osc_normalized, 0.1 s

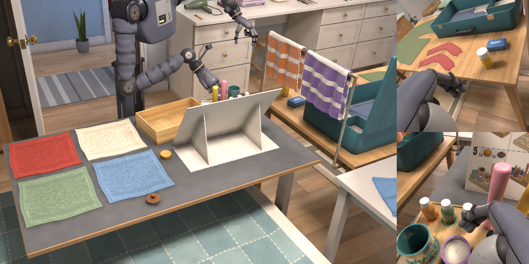R 443 -11 108, 24 55 -80, 85 -51 -10, 64, tips 15 7 124, 24 86 126, 6 87 126, -10 41 66, -22 39 59. L 399 351 223, 8 -16 -98, -98 -18 -5, 78, tips 15 0 124, 24 -93 126, 6 -93 125, -10 -40 66, -21 -39 59. Base. Camera 1239 -1654 1004, -41 74 -53, 87 50 3

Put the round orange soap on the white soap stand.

[-0.019, -0.021, 0.058, 0.000, 0.000, 0.000, -0.34, 0.000, 0.000, 0.000, 0.000, 0.000, 0.000, 0.000, 0.000, 0.000, 0.000, 0.000, 0.000, 0.000, 0.000, 0.000, 0.000, 0.000, 0.000, 0.000, 0.000, 0.000, -0.62, 0.000, 0.000, 0.000, 0.000, 0.000, 0.000, 0.000, 0.000, 0.000, 0.000, 0.000, 0.000, 0.000, 0.000, 0.000, 0.000, 0.000, 0.000]
